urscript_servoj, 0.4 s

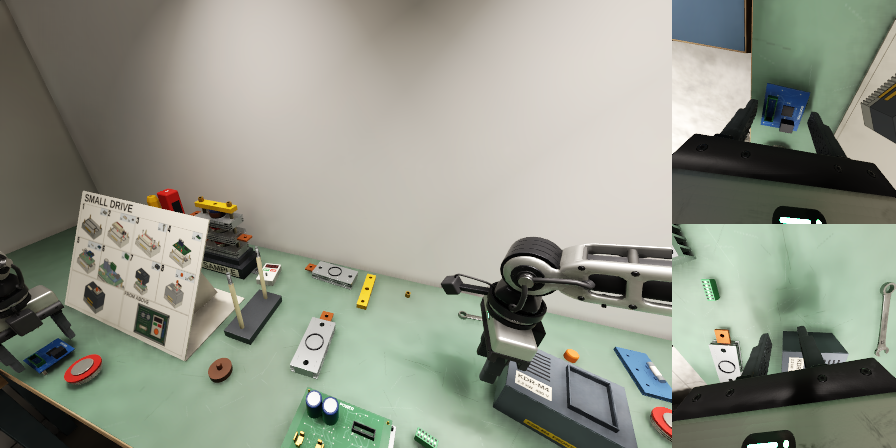R joints 98 41 -114 102 -88 71 -21, 440 -182 100, 0 0 -100, 99 -16 0, 37. L joints 82 76 -116 46 -66 65 -138, 345 673 36, 0 0 -100, 97 -22 0, 71. Torso joints 426. Base. Camera 129 17 524, 85 17 -50, 19 -98 0
servoj([1.7093, 0.7218, -1.9876, 1.7840, -1.5334, 1.2326, -0.3740]) # right
rq_move(169) # right
servoj([1.4287, 1.3222, -2.0212, 0.7961, -1.1591, 1.1372, -2.4050]) # left
rq_move(91) # left
set_torso([0.426])
set_base([0.000, 0.000, 0.0000])

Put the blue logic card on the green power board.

servoj([1.3643, 1.2930, -2.0171, 0.7575, -1.1077, 1.1000, -2.4234]) # left
